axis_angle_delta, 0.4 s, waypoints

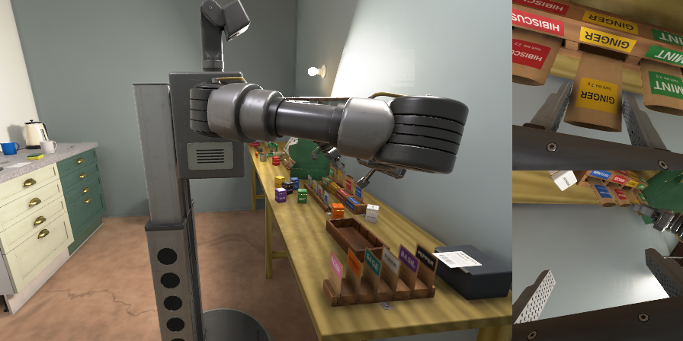R 581 -44 250, 43 81 -41, -78 56 29, 110. L 616 365 133, 53 2 -85, -4 100 0, 62. Base. Camera 116 -837 483, 7 96 -28, 100 -7 -1

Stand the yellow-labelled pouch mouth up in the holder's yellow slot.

right position: 0.0 0.0 0.0
left position: 0.0 -0.2 -3.3; rotation: -0.07 -0.91 0.41 0.1; gripper: 6.2
base: 0.0 0.0 0.0
